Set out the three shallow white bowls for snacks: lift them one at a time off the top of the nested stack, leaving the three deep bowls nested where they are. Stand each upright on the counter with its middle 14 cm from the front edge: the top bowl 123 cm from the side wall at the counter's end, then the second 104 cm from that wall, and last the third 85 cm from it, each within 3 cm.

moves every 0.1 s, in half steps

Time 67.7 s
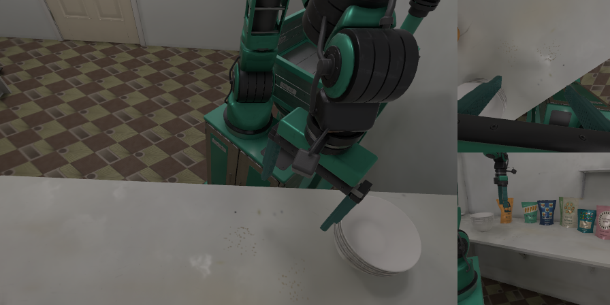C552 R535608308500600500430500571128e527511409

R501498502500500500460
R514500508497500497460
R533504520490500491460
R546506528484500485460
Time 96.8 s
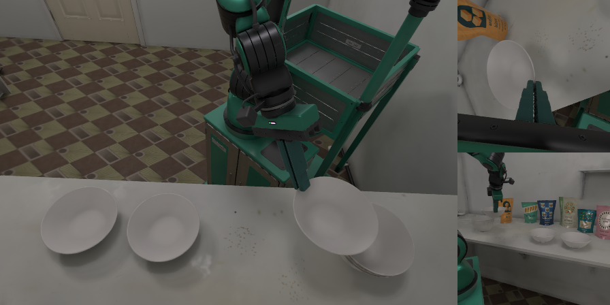C552 R540615319540582459443558559003e537511436

R396524512
R396530512
R402538512
R407546513
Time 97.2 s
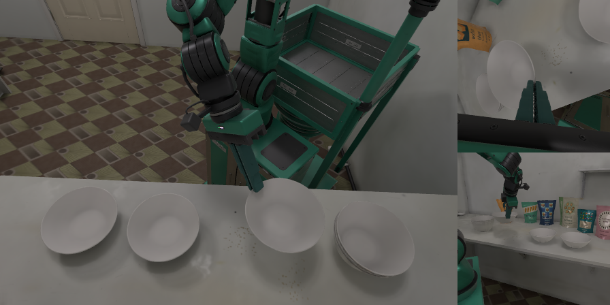C552 R518623321540582459443557559003e530510427

R423552511
R434558511
R454558508
R470554505
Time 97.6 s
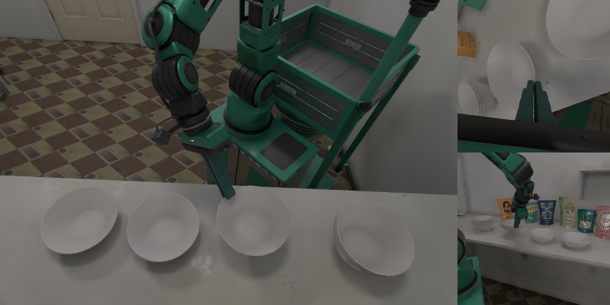C552 R505635323540582459443557559003e520510417

R482548504
R494538502
R501526502
R501516502
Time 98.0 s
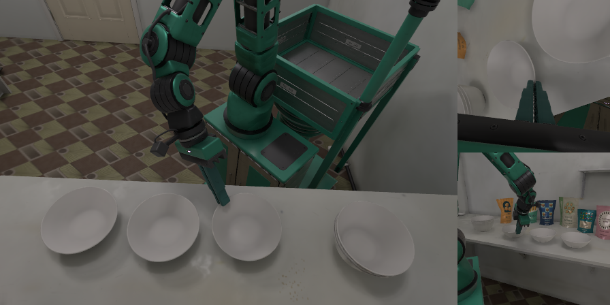C552 R503643323540582459443557559003e514511411

hold
R503500501
hold
hold
R501498502500500500521
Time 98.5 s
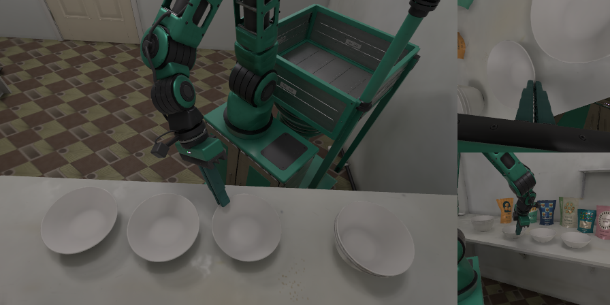C552 R503644323540582459443557559003e513511410

hold
hold
hold
R501494502
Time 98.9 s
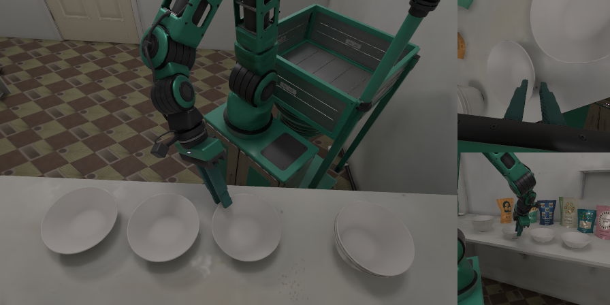C552 R503644323540582459443557559024e513511410

R495482508
R487468517
R480450527
R473438531
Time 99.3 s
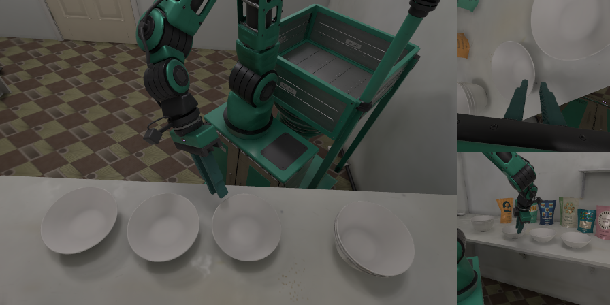C552 R499636327540582459443557559024e517510415

R469434533
R471438532
R478450527
R486464520
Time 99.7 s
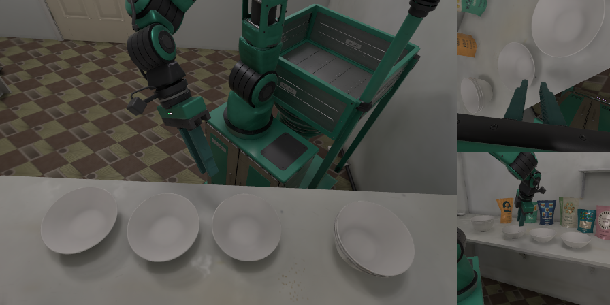C552 R493624333539582459443557559024e523510422

R493480509
hold
R501498502
hold
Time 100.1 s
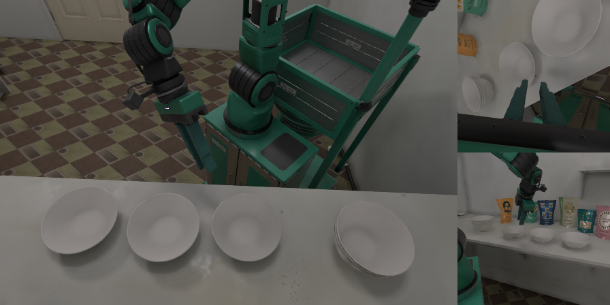C552 R493623334540582459443557559024e523510423

hold
hold
hold
hold
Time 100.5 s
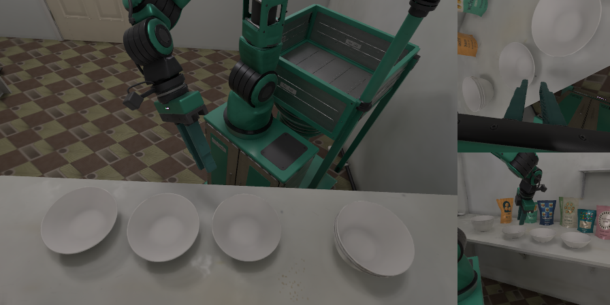C552 R493623334540582459443557559024e523510423

hold
hold
hold
hold
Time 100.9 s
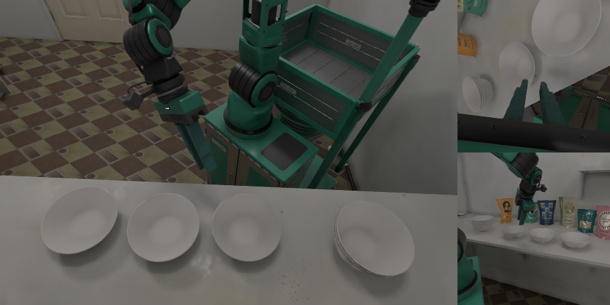C552 R493623334540582459443557559024e523510423

done
